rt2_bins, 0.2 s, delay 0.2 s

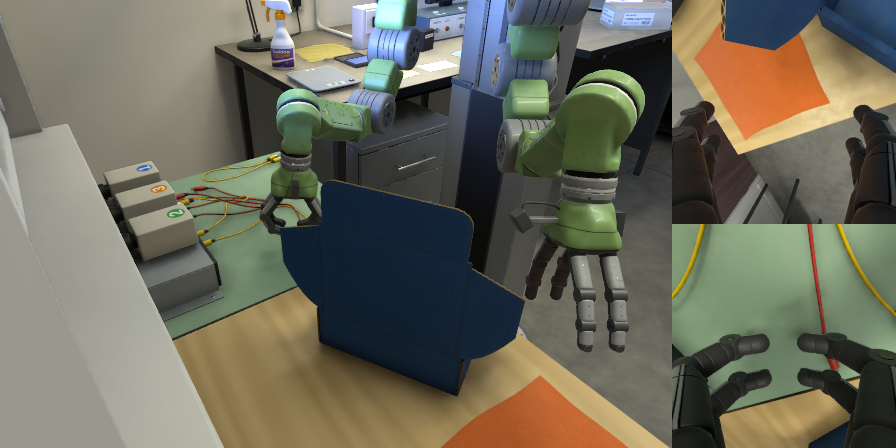R 483 -13 48, 15 0 -99, -88 46 -13, 23, tips 19 -19 130, 18 19 131, -18 20 131, -18 -20 130. L 351 519 174, 22 26 -94, -48 -81 -34, 126, tips 18 74 147, 18 -74 147, -18 -74 147, -18 74 147. Base. Camera 838 744 619, -44 -71 -55, -84 54 -2

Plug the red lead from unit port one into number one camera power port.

0 124 132 117 127 132 143 209 128 128 128 128 128 128 128 128 128 128 128 128 128 128 128 128 128 128 0 128 128 128 128 128 128 128 128 128 128 128 128 128 128 128
